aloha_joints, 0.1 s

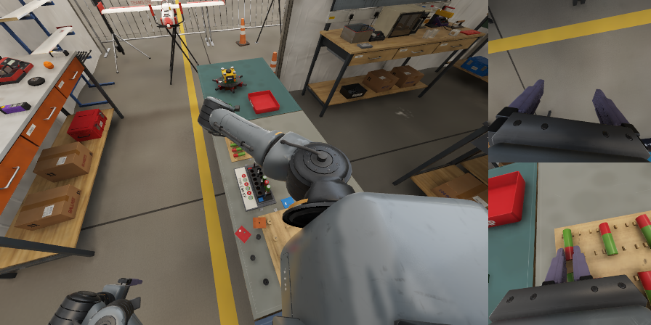R joints 82 39 137 48 15 58 127, 234 -809 28, -66 -25 -71, -35 94 0, 17. L joints 28 -8 -29 79 22 -108 8, 534 30 20, 0 0 -100, 0 100 0, 94. Torso joints 444. Base. Head -85 55. Camera 166 -71 717, 5 -57 -82, -100 -8 0
[0.481, -0.143, -0.504, 1.372, 0.379, -1.881, 0.148, 1.00, 1.439, 0.674, 2.394, 0.834, 0.259, 1.018, 2.223, 0.18, 0.444, 0.000, 0.000, 0.000, -1.490, 0.964]

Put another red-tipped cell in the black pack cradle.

[0.481, -0.143, -0.505, 1.372, 0.379, -1.881, 0.148, 1.00, 1.439, 0.674, 2.394, 0.834, 0.258, 1.018, 2.223, 0.00, 0.444, 0.000, 0.000, 0.000, -1.488, 0.964]
